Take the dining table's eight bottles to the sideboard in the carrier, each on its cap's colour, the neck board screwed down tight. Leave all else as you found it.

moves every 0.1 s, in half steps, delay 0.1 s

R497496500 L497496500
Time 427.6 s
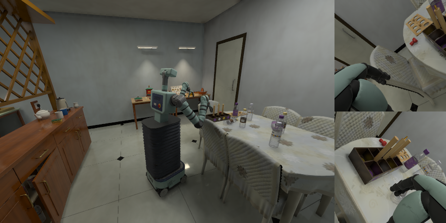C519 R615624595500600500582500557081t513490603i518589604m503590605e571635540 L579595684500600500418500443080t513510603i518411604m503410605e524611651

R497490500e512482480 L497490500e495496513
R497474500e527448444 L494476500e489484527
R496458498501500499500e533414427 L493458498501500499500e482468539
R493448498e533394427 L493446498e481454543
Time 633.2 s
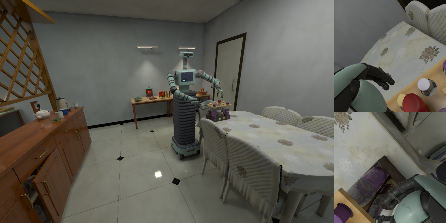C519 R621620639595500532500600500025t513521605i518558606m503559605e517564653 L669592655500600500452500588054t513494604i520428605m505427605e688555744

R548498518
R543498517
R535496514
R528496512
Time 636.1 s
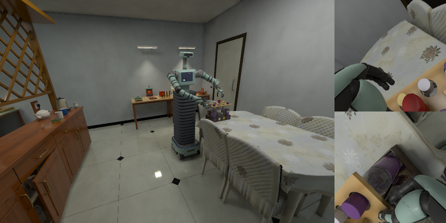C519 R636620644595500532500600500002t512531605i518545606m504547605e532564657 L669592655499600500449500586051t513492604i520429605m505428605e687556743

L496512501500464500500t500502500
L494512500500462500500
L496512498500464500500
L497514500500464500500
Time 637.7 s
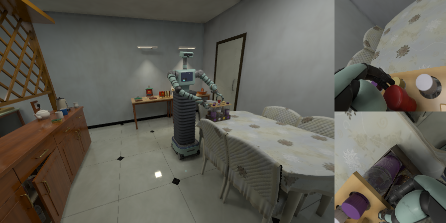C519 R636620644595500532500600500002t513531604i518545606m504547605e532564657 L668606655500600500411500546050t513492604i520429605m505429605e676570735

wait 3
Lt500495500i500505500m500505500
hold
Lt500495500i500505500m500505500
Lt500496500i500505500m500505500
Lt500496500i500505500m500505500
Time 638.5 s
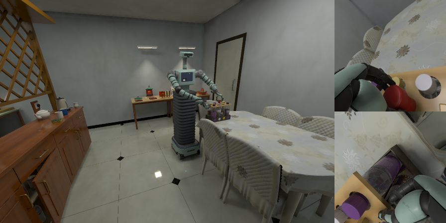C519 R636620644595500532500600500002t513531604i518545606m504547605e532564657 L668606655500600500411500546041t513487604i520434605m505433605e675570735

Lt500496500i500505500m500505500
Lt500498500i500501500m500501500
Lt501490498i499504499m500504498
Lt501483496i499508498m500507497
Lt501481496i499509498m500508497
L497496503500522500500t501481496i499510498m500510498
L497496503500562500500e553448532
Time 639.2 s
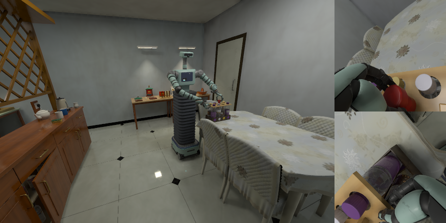C519 R635620644595500532500600500002t513531604i518545606m504547605e532564657 L668606655499600500412500548034t513484604i520438605m505437605e675570735

L497496503500590500500i499510498
L497496503500598500500
L497496503499598501500
L496498501499600501500
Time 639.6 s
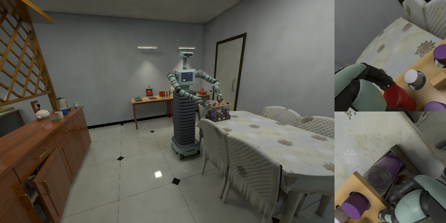C519 R636620644595500532500600500002t513531604i518545606m504547605e532564657 L668606655500600500469500595034t513484604i520438605m505437605e689554746

L496498501500600500500
L497498503500598500500
L500496500499598501500
L500496500499598501500
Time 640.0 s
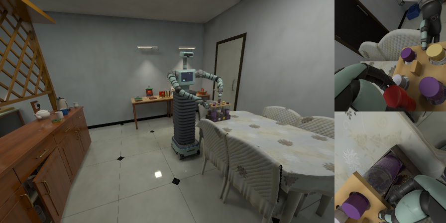C519 R636620644595500532500600500002t513531604i518545606m504547605e532564657 L668606655501600501534499594034t512484604i520438605m505437605e693543745

L497496500499598501500
L497496500499598501500
L497496500500598500500
L497496500500600500500
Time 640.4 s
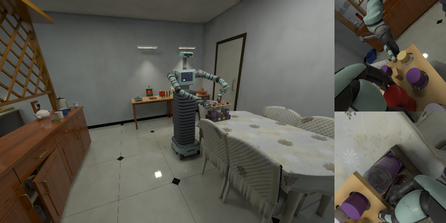C519 R636620644595500532500600500002t513531604i518545606m504547605e532564657 L668606655500600499589500546034t513484604i520438605m505437605e692544736

L494496500500600500500
L494496500501598499500
L494496500501600499500
L496496501501600499500
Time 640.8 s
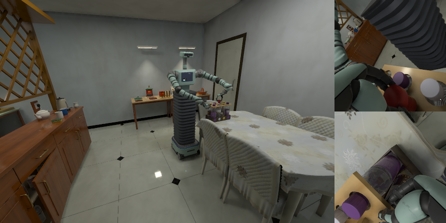C519 R636620644595500532500600500002t513531604i518545606m504547605e532564656 L668606655500600499596500473034t514484604i520438605m505438605e685546719

L496496501500600497500
L494496500500600497500
L494496500501598499500
L496496501501598499500e475486468
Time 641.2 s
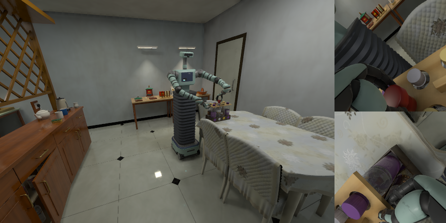C519 R636620644595500532500600500002t513531604i518545606m504547605e532564656 L668606655499600499552500414034t514484604i520438605m505438605e676544704

L496494501499578499500
L496494501499538499500
Lt498481495
hold
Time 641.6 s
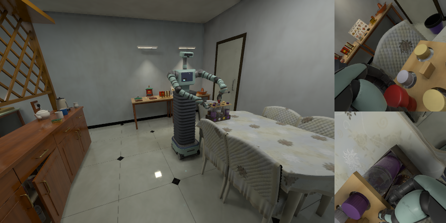C519 R636620644595500532500600500002t513531604i518545606m504547605e532564656 L668606655500600499510499400034t514484604i520438605m505438605e674542701

hold
L494496500501496499500t500491499i499505500m500505499
L494496500500494500500t501500500i500500501m500501500
L496494501500492500500t501501500i500499500m500499500
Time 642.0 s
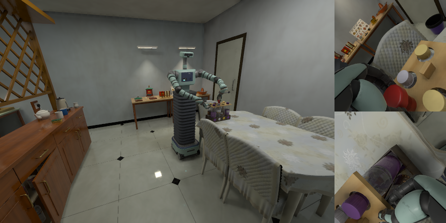C519 R636620644595500532500600500002t513531604i518545606m504547605e532564656 L668606655500600500512500401035t513484604i520437606m505437606e673542700

L496496501500486500500t500502500i500499500m500499500
L496496501500452500500t500502500i500498499m500498500
L497496503500416500500t500503500i500498500m500497500
L500498503500402500500t500505500i499495500m500495500
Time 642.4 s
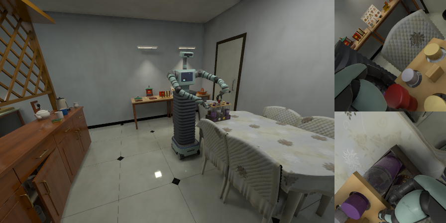C519 R635620644595500532500600500002t513531604i518545606m504547605e532564656 L668605655500600500538500408039t514487604i521435605m505435606e674542701

L498498504500398500500t499504500
L497496503499398501500
L497496503499398501500
L498496504500398500500
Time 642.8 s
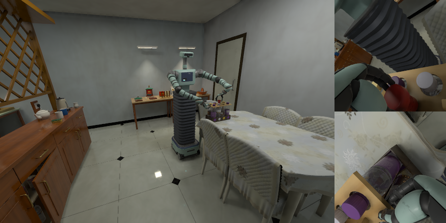C519 R636620644595500532500600500002t513531604i518545606m504547605e532564656 L668606655500600500596500470048t513491605i520430606m505431606e684543715

L497496503499398501500e541498580
L499496501499398501500
L499496501499398501500
L497498503499398501500
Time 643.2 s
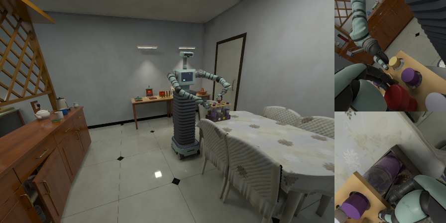C519 R636620644595500532500600500002t513531604i518545606m504547605e532564657 L668606655500600500593499538048t513491604i520430606m505431606e690542729

L497498503499400499500
Rt505527488i498479490 L496496501499406499500
L493496504499414501500
L490496504500412503500e497526525
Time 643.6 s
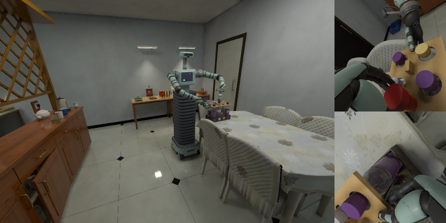C519 R635620644595500532500600500002t513531605i518545606m504547605e532564657 L669606655501600501543499590048t513491604i520430606m505431606e695536741

L493498501499404501500e485560522
L500496500497398500500
L500494500499396499500
L500496500500396497500
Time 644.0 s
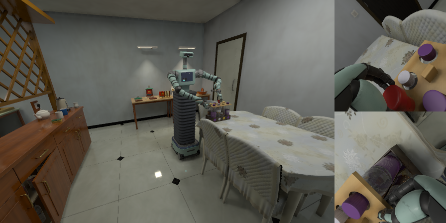C519 R636620644595500532500600500002t513531605i518545606m504546605e532564657 L668606655498600500471499596048t513491604i520430606m505431606e693545745

L499496499500396497500t500498500m500501500
L497496500500396497500t500494500i500504500m500505500
L496496501501398499500
L496496501503426497500t500495500i500504500m500506500
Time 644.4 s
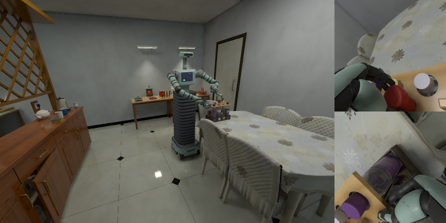C519 R636620644595500532500600500002t513531605i518545606m504546605e532564657 L668605655499600499411499546043t513488605i520432606m505433606e683560735

L496496501503466497500t500496500i500505500m500506500
L497498503501490499500t500499500i500505500m500501500
Lt500501500i500506500e500498494
L496498504501526499500t500499500i500501500m500503499
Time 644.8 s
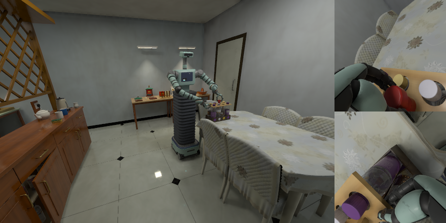C519 R636620644595500532500600500002t513531605i518545606m504546605e532564657 L668605655499600499403500523037t513486605i520437606m505436606e676567729

L497498503500568500500t500491499i500504499m500507498
L497496503500596500500t501484497i499507498m500509497
L497496503500604500500m500508498e560426557
L497496503500606500500t501483497i499508499m500508498
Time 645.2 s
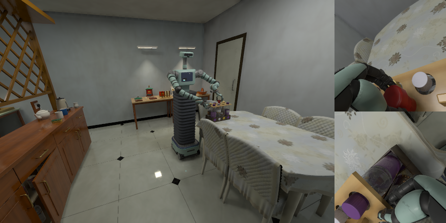C519 R636620644595500532500600500002t513531605i518545606m504546605e532564657 L668606655500600500435500576034t513485604i520438605m505437605e687555739

L497496503499606501500t500482496i499509499m500509498
L496496501499606501500t500481495i499510498m500510497
Rt504528486i497479489m500493497 L496496501500606500500
L499496501500600500500t501482496e517434478
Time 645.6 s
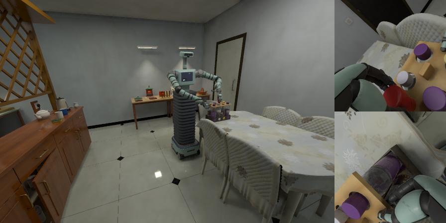C519 R636620644595500532500600500002t513531605i518545606m504546605e532564657 L668606655500600501501499600034t513484604i520438605m505437605e693543745

L500496500499590501500
L500496500500588500500
L499494501500594500500
L497494500500602503500
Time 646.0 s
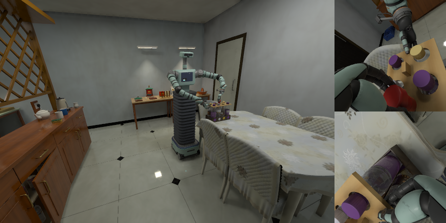C519 R635620644595500532500600500002t513531605i519545606m503547605e532564656 L668606655501600500566499575034t514484604i520438605m505438605e695536739

L497494500500606503500
L497494500500606500500
L494494500499606499500
L494494500500606497500
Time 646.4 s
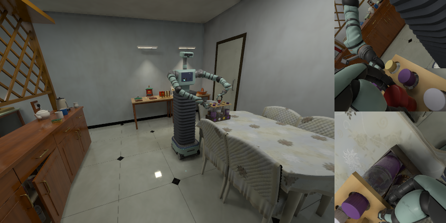C519 R636620644595500532500600500002t513531605i519545606m503547605e532564656 L668606655500600499600500506034t514484604i520438605m505438605e689542726

L496494501501604499500
L496494501501606499500t498481495
L496494501500606497500
L496494501500606497500e460486444
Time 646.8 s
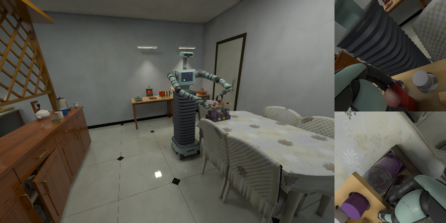C519 R636620644595500532500600500002t513531605i519545606m503547605e532564656 L668606655499600499567500426034t514484604i520438605m505438605e678542705

L494494500500606497500
L494494500500592497500
L496494501500552497500
hold
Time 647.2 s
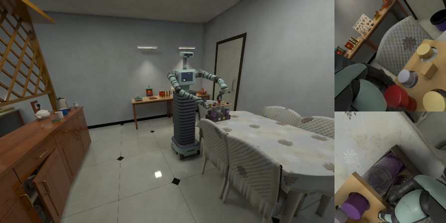C519 R636620644595500532500600500002t513531605i519545606m503547605e532564656 L668606655499600499513499401034t514484604i520438605m505438605e674541700

L494494500501504499500
hold
hold
L496496501500500500500
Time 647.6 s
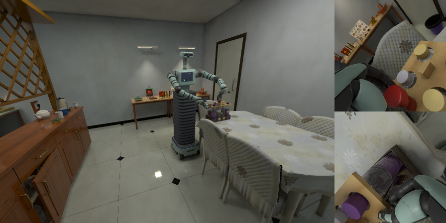C519 R636620644595500532500600500002t513531605i519545606m503547605e532564656 L668606655499600500510500401034t514484604i520438605m505438605e674541700

hold
hold
hold
L496494501499498499500t498486497i499507498m500507498
L496494501499494499500t499495500i500502500m500502500
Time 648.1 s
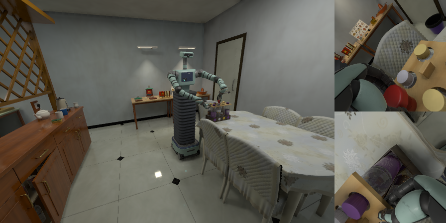C519 R636620644595500532500600500002t513531605i519545606m503547605e532564656 L668606655499600500511500401034t514484604i520438605m505437605e674541700

L496494501500492497500t500501500i500499500m500499500
L496494501500486497500i500499500m500499500
L496494501500454500500t501502500i500498500m500499500
L496496501500418500500t500502500i500498500m500498500
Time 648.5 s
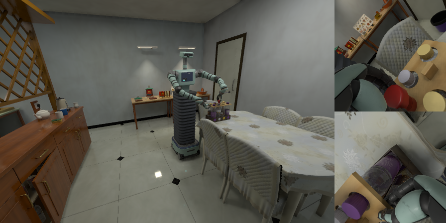C519 R635620644595500532500600500002t513531605i519545606m503547605e532564656 L668606655500600500522500403038t513486604i520436605m505436606e674540700

L497496503500402500500t500505500i500495500m500495500
L500496503500398500500
L500498503499398501500
L498496504499398501500
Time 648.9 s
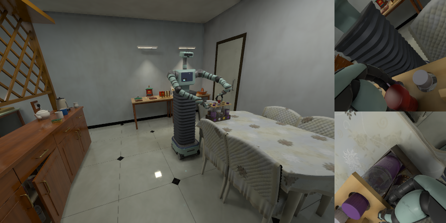C519 R636620644595500532500600500002t513531605i519545606m503547605e532564656 L668605655500600500583500444046t513490605i520431605m505431606e679541706

L497496503499398501500t499500500
L497496503500398500500e541494580
L497496503500398500500
L497498503499398501500
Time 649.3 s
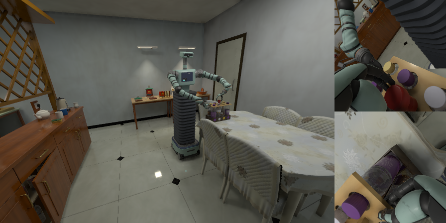C519 R636620644595500532500600500002t513531605i519545606m503547605e532564656 L668605655501600500598499519047t513491604i520431605m505431606e689541723

L497498503499398501500
L497496503499400501500e521460549
L497496503497408500500
L494496503499416501500e508482523
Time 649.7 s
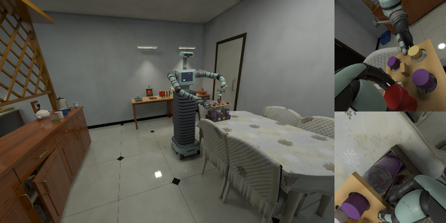C519 R636620644595500532500600500002t513531605i519545606m503547605e532564656 L669606655501600501557499582047t512491604i520431605m505431606e695535738

L490496504500416503500e496536531
L494498503500410500500e488566528
L500496500499402499500
L500496500499398499500
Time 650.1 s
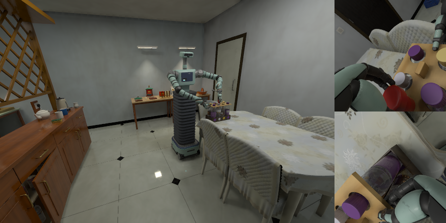C519 R636620644595500532500600500002t513531605i519545606m503547605e532564656 L668606655499600501485499599047t512491604i520431605m505431606e694542744

L500494500499396499500
L499496499500396497500
L497496500500398497500t500495500i500505500m500505500
L497496503503398497500
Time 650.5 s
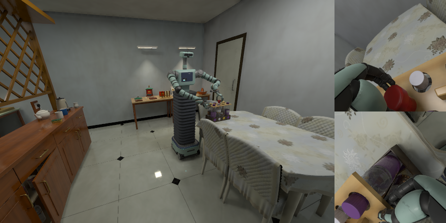C519 R635620644595500532500600500002t513531605i519545606m503547605e532564656 L668606655498600499425499566047t512491604i520431605m505431606e688553738

L497496503503418497500t500495500i500505500m500505500
L496498501503458497500t500496500i500505500m500506500
L497498503501486499500t500496500i500505500m500506500
Lt500501500i500505500m500500499
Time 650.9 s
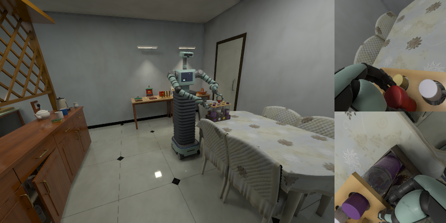C519 R635620644595500532500600500002t513531605i519545606m503547605e532564656 L668605655499600499403500524036t512486605i520437605m505436606e678564729

L496498504501518499500t501494499i499502499m500503498
L497498503501560499500t501486498i499505499m500507498
L497498503500592500500t501483497i499507499m500509498e558438552
L497496503500604500500t501482496i499509498m500509498
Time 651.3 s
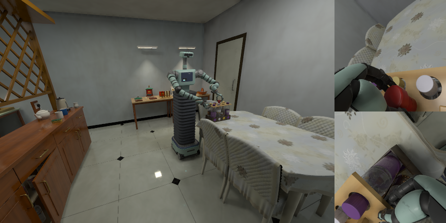C519 R635620644595500532500600500002t513531605i519545606m503547605e532564656 L668606655500600500419500559034t513484605i520438605m505437605e685557735

L497496503500606500500t501482496m500509497
L497498503500606500500
L496498501500606500500i499509498m500510497
L496498501500604503500
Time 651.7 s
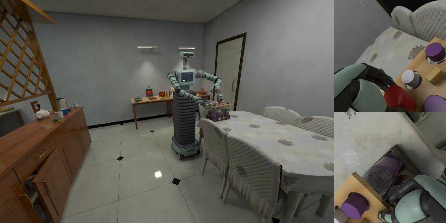C519 R635620644595500532500600500002t513531605i519545606m503547605e532564656 L668606655501600501487499599034t513484604i520438605m505437605e693543744

L497498503500598503500e517426481
L499496501499588501500
L500496500499584499500
L500496500499590499500
